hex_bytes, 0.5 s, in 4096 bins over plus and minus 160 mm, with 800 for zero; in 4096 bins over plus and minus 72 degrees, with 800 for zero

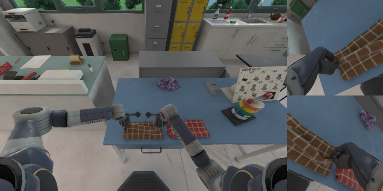R 111 678 327, 1 95 -33, 0 33 95, 0, tips 20 51 120, 32 59 126, 5 55 124, -13 51 122, -28 53 109. L -116 678 327, 0 95 -32, 0 -32 -95, 0, tips 19 -47 121, 23 -59 127, 5 -50 124, -12 -48 122, -28 -50 110. Base. Head 0 48. Camera 1540, 0 75 67, 100 0 0

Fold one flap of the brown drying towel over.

8039578968F4809801FFF8008008008008008008008008008008008008008008007E56AC89F7107FE802FFF800800800800800800800800800800800800800800800800800800800800
